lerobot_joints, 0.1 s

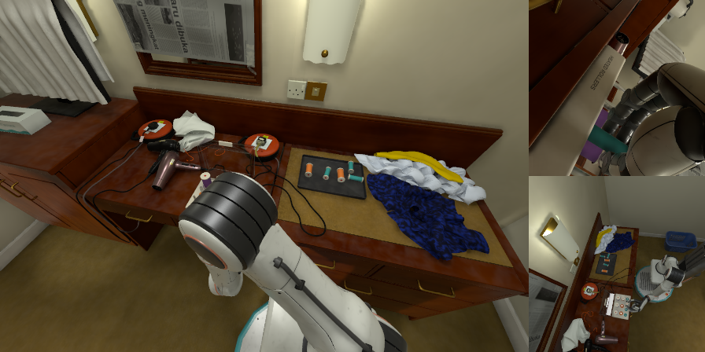R joints -73 40 135 68 -103 -61, 417 452 85, 100 -1 0, 1 100 -1, 20, tips 21 46 177, 34 87 179, 9 87 178, -14 61 79, -31 59 72. Torso joints 434. Base. Head 13 48. Camera 17 176 747, 65 15 -74, 22 -98 0
{"j1.pos": -72.5, "j2.pos": 40.0, "j3.pos": 134.7, "j4.pos": 68.1, "j5.pos": -102.9, "j6.pos": -61.3, "grip.pos": 15, "thumb_x.pos": 20.9, "thumb_y.pos": 45.8, "thumb_z.pos": 177.2, "index_x.pos": 34.3, "index_y.pos": 87.4, "index_z.pos": 178.5, "middle_x.pos": 8.7, "middle_y.pos": 87.2, "middle_z.pos": 178.2, "ring_x.pos": -14.4, "ring_y.pos": 61.4, "ring_z.pos": 79.3, "little_x.pos": -31.2, "little_y.pos": 59.4, "little_z.pos": 72.5, "t1.pos": 434.4, "forward.pos": 0.0, "left.pos": 0.0, "turn_left.pos": 0.0, "pan.pos": 12.6, "tilt.pos": 47.9}

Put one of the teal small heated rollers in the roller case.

{"j1.pos": -72.5, "j2.pos": 39.9, "j3.pos": 134.8, "j4.pos": 68.1, "j5.pos": -102.9, "j6.pos": -61.3, "grip.pos": 19, "thumb_x.pos": 20.9, "thumb_y.pos": 41.3, "thumb_z.pos": 177.1, "index_x.pos": 34.3, "index_y.pos": 90.9, "index_z.pos": 178.5, "middle_x.pos": 8.7, "middle_y.pos": 90.8, "middle_z.pos": 178.2, "ring_x.pos": -14.5, "ring_y.pos": 61.1, "ring_z.pos": 80.1, "little_x.pos": -30.1, "little_y.pos": 58.4, "little_z.pos": 73.2, "t1.pos": 434.5, "forward.pos": 0.1, "left.pos": -0.2, "turn_left.pos": 0.0, "pan.pos": 12.6, "tilt.pos": 47.9}
